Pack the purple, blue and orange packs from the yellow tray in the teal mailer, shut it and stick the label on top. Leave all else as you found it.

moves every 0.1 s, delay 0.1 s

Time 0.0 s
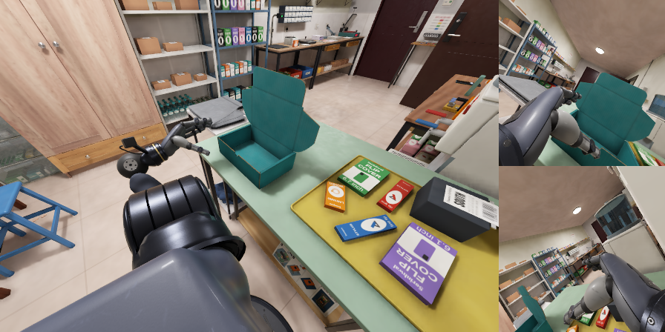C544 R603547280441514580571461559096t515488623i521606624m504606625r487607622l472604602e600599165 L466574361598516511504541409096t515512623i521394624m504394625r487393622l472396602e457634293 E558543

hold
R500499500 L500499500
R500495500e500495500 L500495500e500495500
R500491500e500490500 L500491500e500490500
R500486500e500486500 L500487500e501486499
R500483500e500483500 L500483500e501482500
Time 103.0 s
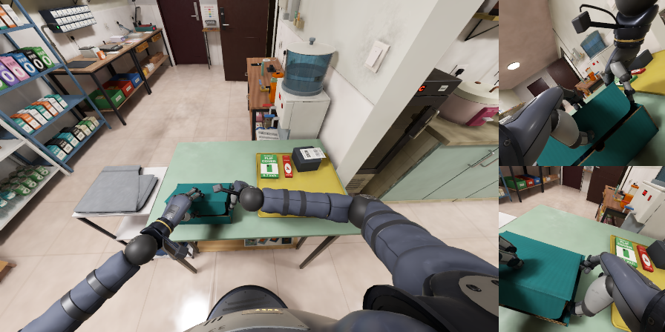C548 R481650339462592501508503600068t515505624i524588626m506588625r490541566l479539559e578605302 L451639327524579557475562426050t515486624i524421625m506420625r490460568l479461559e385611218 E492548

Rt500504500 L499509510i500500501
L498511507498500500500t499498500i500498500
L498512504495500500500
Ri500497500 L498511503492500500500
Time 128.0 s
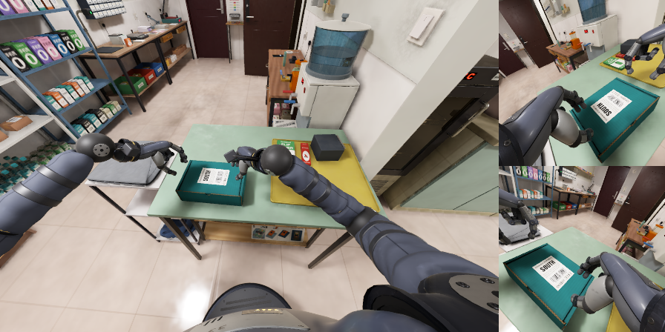C548 R490609341462592505482487598041t515519624i523575626m506575625r490540566l479539560e580610295 L434608346538593498463513408042t515482624i524425626m506425625r490460566l479461560e371580255 E492548

R517494489 L481493494
R504499498
hold
hold
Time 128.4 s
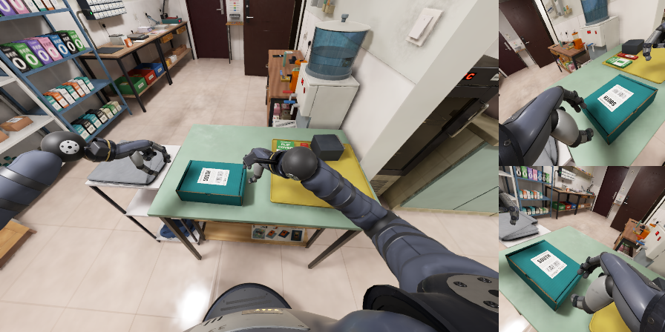C548 R499605336462593505482488598041t515519624i523575626m506575625r490540566l479539560e588608293 L424605343538593498462513408041t515482624i524425626m506425625r490460566l479461560e367577250 E492548

L501500499
hold
R500499498
R500499498
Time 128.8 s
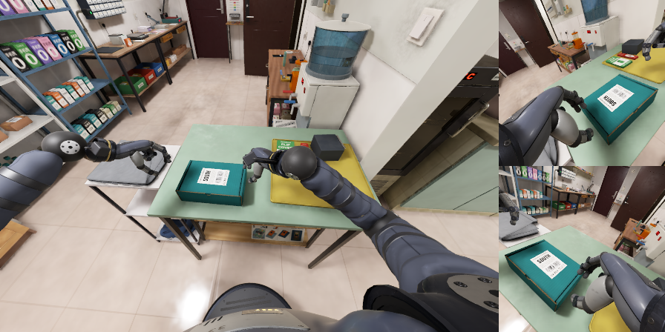C548 R499605336462593504482488598041t515519624i523575626m506575625r490540566l479539560e588608293 L424605343538593497462513408041t515482624i524425626m506425625r490460566l479461560e367577250 E492548

hold
R501499499
hold
hold
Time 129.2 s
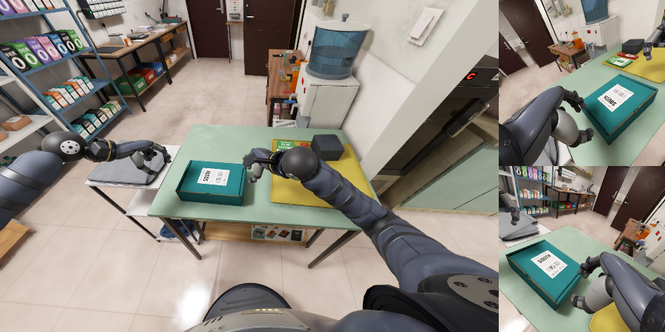C548 R499605336462593504482488598041t515519624i523575626m506575625r490540566l479539560e588608292 L424605343538593497462513408041t515482624i524425626m506425625r490460566l479461560e367577249 E492548

hold
hold
hold
hold
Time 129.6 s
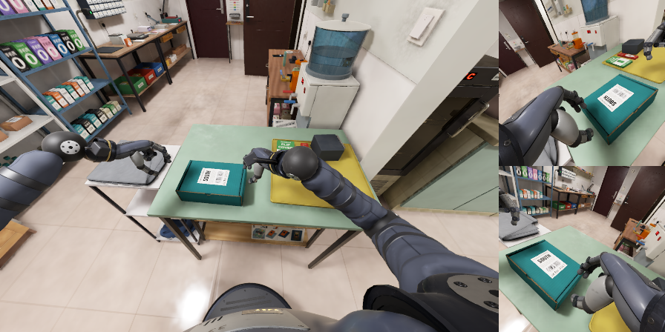C548 R499605336462593504482488598041t515519624i523575626m506575625r490540566l479539560e588608292 L424605343538593497462513408041t515482624i524425626m506425625r490460566l479461560e367577249 E492548

hold
hold
hold
hold
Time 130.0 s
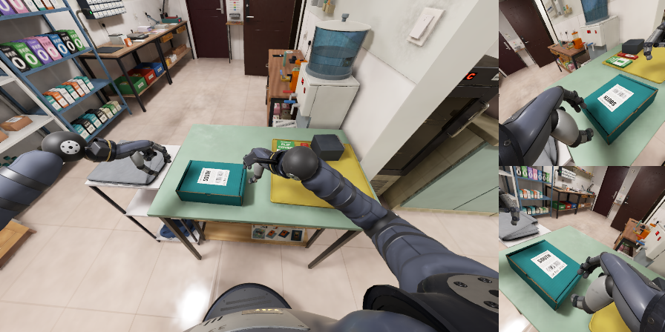C548 R499605336462593504482488598041t515519624i523575626m506575625r490540566l479539560e588608293 L424605343538593497462513408041t515482624i524425626m506425625r490460566l479461560e367577249 E492548

done
